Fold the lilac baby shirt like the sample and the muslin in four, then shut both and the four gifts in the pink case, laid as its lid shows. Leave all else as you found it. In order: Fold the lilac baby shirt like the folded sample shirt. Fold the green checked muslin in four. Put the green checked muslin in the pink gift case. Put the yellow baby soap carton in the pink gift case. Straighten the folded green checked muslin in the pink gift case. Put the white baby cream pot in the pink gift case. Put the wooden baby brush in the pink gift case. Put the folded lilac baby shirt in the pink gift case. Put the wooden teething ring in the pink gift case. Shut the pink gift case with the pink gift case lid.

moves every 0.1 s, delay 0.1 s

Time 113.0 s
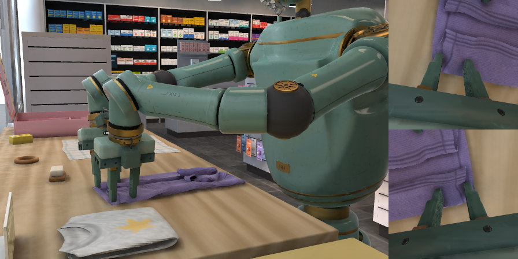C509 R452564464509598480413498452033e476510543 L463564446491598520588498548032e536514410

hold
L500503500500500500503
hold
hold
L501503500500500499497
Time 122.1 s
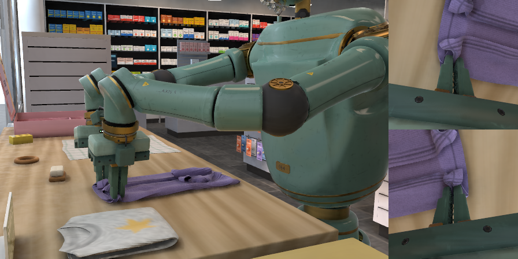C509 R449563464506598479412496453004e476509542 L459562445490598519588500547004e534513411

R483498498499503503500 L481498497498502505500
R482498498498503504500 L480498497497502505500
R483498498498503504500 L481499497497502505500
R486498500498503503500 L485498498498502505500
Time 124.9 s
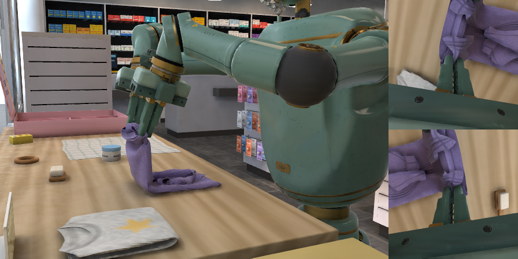C509 R465533475484594469410473465004e470494563 L473533454466594509587527540004e540500399

hold
R500499500
R501499500 L501499501
R503499501500500501500 L503499502500500501500
R506500503 L506500503
R510500504499500502500 L510500504499499502500
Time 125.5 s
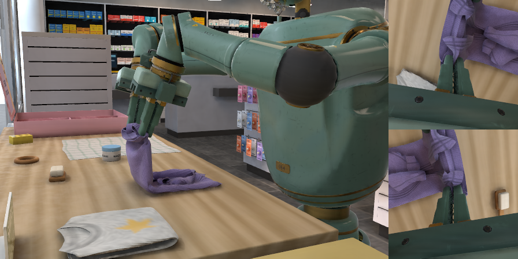C509 R465533475483594469411472465004e470494563 L474532455466594509587528540004e540500399

R513501505499500502500 L513501505499499502500
R516503506499501503500 L515502506499500503500
R517504507499501504500 L517504507499500503500
R518504508498500504500 L519505508498500504500
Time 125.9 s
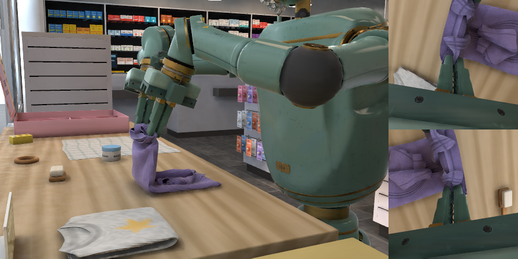C509 R470534477480593468411469466004e470494566 L478533457463593508586531541004e542500397

R518505508498500503500 L518505508498499504500
R518507507498500503500 L517507508498499504500
R517509507499501504500 L517509507498500504500
R516511507499501504500 L517511507498500504500e504511499
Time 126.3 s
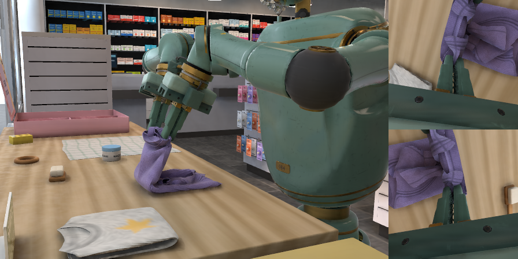C509 R478537480474590465413463467004e470495569 L487536460457590505583538541004e544502395

R516512506499500504500 L516512507498499504500
R515513506498500504500 L514512507498499504500
R513513506498501504500 L512512506498500504500
R512514505499501504500 L512514505499500504500
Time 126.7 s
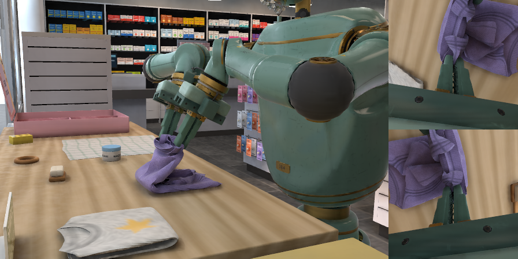C509 R484541483469588464415457468004e471498569 L492541463452588502581543540004e545505395

R512514504499500504500 L512515504499500504500
R510515504499500504500 L511515504498500503500
R509515505498501503500 L509515505498499503500
R508516504498501503500 L508515504498499504500
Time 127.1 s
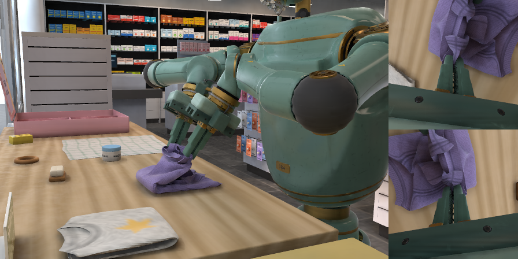C509 R488547484464585462418452470004e471502568 L497547464448585500578548539004e547510396

R507515503499500504500 L507515503499500504500
R506513502499500504500 L506513502499500503500
R505512502 L505511502499500502500
R503509502499500501500 L503509501499500502500
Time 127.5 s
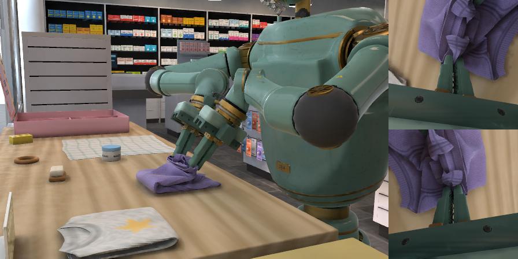C509 R491554486459582460420447472004e472509568 L500553466443582498575553539004e548517397

R503506501499500501500 L502506501
R502503501 L502503500
R501501500
hold
